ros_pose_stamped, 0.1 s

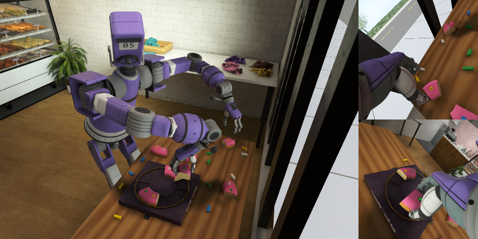R 468 -72 119, 0 0 -100, -72 -69 0, 51, tips 16 13 124, 24 79 125, 6 79 125, -10 43 56. L 462 373 121, -1 0 -100, -96 29 1, 69, tips 15 -5 124, 24 -88 125, 6 -89 125, -10 -40 66. Base. Camera 924 -733 855, -51 69 -51, 79 61 3
right_pose: {position: {x: 0.4681, y: -0.0718, z: 0.1187}, orientation: {x: -0.920, y: 0.392, z: -0.001, w: 0.002}}
right_gripper: {position: 0.0506}
right_thumb: {thumb_x: 0.0161, thumb_y: 0.0133, thumb_z: 0.1245}
right_index: {index_x: 0.0240, index_y: 0.0789, index_z: 0.1254}
right_middle: {middle_x: 0.0059, middle_y: 0.0790, middle_z: 0.1255}
right_ring: {ring_x: -0.0101, ring_y: 0.0435, ring_z: 0.0559}
left_pose: {position: {x: 0.4615, y: 0.3729, z: 0.1210}, orientation: {x: 0.596, y: -0.803, z: -0.003, w: 0.002}}
left_gripper: {position: 0.0687}
left_thumb: {thumb_x: 0.0149, thumb_y: -0.0049, thumb_z: 0.1244}
left_index: {index_x: 0.0241, index_y: -0.0883, index_z: 0.1253}
left_middle: {middle_x: 0.0060, middle_y: -0.0888, middle_z: 0.1254}
left_ring: {ring_x: -0.0099, ring_y: -0.0404, ring_z: 0.0656}
base: {forward: 0.0000, left: 0.0000, turn_left: 0.000}

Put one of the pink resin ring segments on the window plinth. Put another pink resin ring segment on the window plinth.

right_pose: {position: {x: 0.4681, y: -0.0718, z: 0.1157}, orientation: {x: -0.920, y: 0.392, z: -0.001, w: 0.002}}
right_gripper: {position: 0.0356}
right_thumb: {thumb_x: 0.0189, thumb_y: 0.0441, thumb_z: 0.1175}
right_index: {index_x: 0.0225, index_y: 0.0635, index_z: 0.1232}
right_middle: {middle_x: 0.0055, middle_y: 0.0642, middle_z: 0.1221}
left_pose: {position: {x: 0.4615, y: 0.3729, z: 0.1170}, orientation: {x: 0.596, y: -0.803, z: -0.002, w: 0.002}}
left_gripper: {position: 0.0685}
left_thumb: {thumb_x: 0.0147, thumb_y: -0.0048, thumb_z: 0.1244}
left_index: {index_x: 0.0241, index_y: -0.0885, index_z: 0.1253}
left_middle: {middle_x: 0.0059, middle_y: -0.0892, middle_z: 0.1252}
left_ring: {ring_x: -0.0099, ring_y: -0.0403, ring_z: 0.0657}
base: {forward: 0.0002, left: 0.0001, turn_left: 0.000}
